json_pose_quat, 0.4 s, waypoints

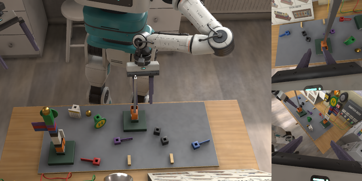R 406 -280 291, 29 50 -82, 86 -50 0, 128. L 368 207 113, 47 16 -87, 31 -95 0, 50. Base. Camera 1122 341 1148, -61 -14 -78, -23 97 1
{"right": {"position": [0.406, -0.280, 0.291], "rotation": [0.150, -0.827, -0.475, -0.261], "gripper": 0.128}, "left": {"position": [0.368, 0.207, 0.113], "rotation": [0.042, -0.955, -0.153, -0.252], "gripper": 0.050}, "base": [0.000, 0.000, 0.000]}

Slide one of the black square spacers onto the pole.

{"right": {"position": [0.406, -0.279, 0.292], "rotation": [0.149, -0.827, -0.475, -0.261]}, "left": {"position": [0.422, 0.322, 0.089], "rotation": [0.057, -0.941, -0.195, -0.271]}}
